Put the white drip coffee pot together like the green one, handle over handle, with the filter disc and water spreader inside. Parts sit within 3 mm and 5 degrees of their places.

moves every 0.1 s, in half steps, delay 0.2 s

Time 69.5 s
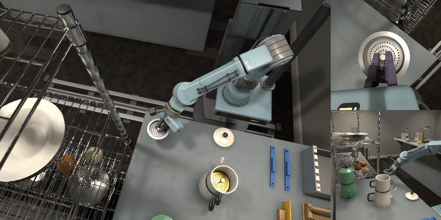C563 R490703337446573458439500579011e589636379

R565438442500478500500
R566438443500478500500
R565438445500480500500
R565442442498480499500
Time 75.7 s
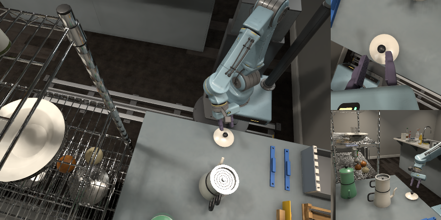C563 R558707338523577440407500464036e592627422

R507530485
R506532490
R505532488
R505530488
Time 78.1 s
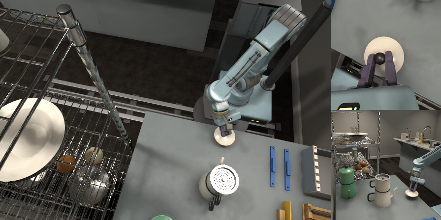C563 R560711333523576440407500464020e598627411

hold
hold
hold
R496484492500504500500
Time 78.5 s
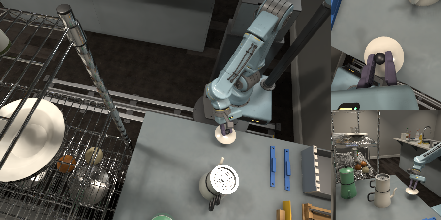C563 R560709333523577440407500464020e595627416

R493466481500510500500
R486440470500518500500
R482422459500524500500
R479412456500528500500
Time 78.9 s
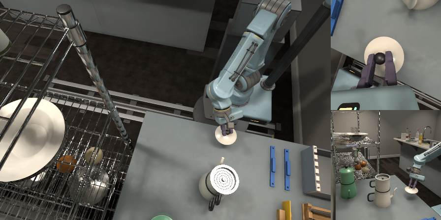C563 R559705331521577439405500467020e593627419

R480414455500528500500
R479414454500530500500
R479416451500530500500
R477420447500532500500
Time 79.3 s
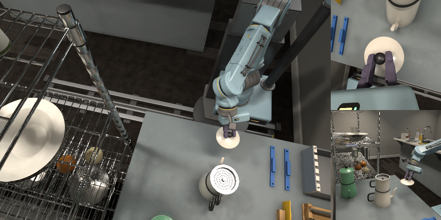C563 R555687322508577436401500487020e594627421

R475428443500534500500
R472442440498534499500
R471458439497534500500
R472482440499532502500
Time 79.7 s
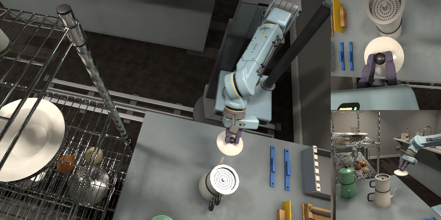C563 R550669311493577437401500511020e599627411

R475504443500528500500e531518416
R482516459500520500500e523516436
R489516475500512500500e511510465
R492508491499506502500
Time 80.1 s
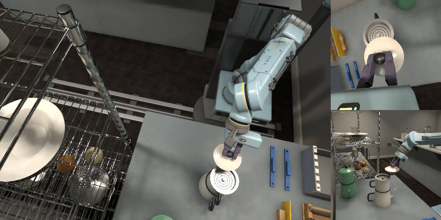C563 R544665296477577440407500536020e606631390

hold
hold
R502500501
R501502498
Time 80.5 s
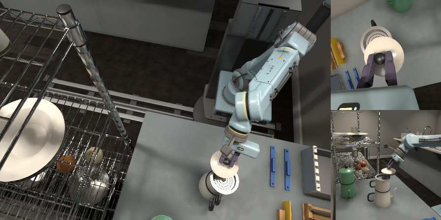C563 R543666294474576441408500539020e607631388

R501502480
R499504460
R500508450
R500508453
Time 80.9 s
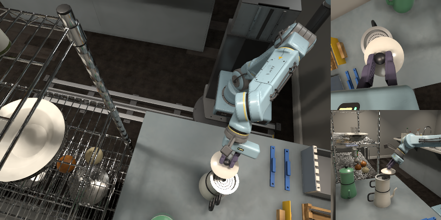C563 R543667291475576441408500539020e607633383

R500510469
R500514487
R501514498
R502518501
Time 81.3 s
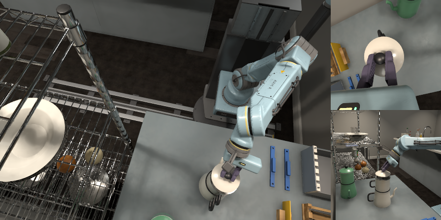C563 R543669283474577441408500539020e607636376

R502518501
R500514500
R500510500
hold
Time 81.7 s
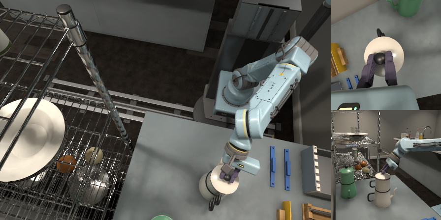C563 R543673283475576441408500539020e608636376

R500502500501500498500
hold
hold
R500504500500500500511
hold
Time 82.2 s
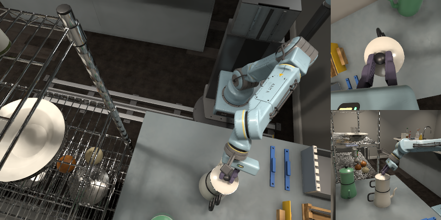C563 R543673283475576441408500539020e607636376

hold
hold
R502496501
R502484507
